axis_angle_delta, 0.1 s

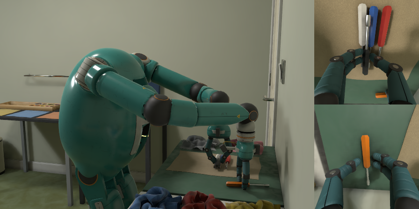R 547 -215 838, -1 1 -100, -15 99 1, 27, tips 0 -23 145, 12 22 147, -12 22 147. L 444 -31 849, 1 0 -100, 100 -1 1, 13, tips 0 14 146, 12 -16 147, -12 -15 147. Base. Camera 572 -1354 1299, -27 95 -17, 96 27 -1

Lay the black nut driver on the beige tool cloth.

right position: 0.0 0.0 0.0; gripper: 1.8; thumb: 0.0 0.4 0.0; index: 0.0 -0.4 0.0; middle: 0.0 -0.4 0.0
left position: 0.0 0.0 0.0; gripper: 0.0; thumb: 0.0 -0.1 0.0; index: 0.0 0.1 0.0; middle: 0.0 0.1 -0.1
base: 0.0 0.0 0.0
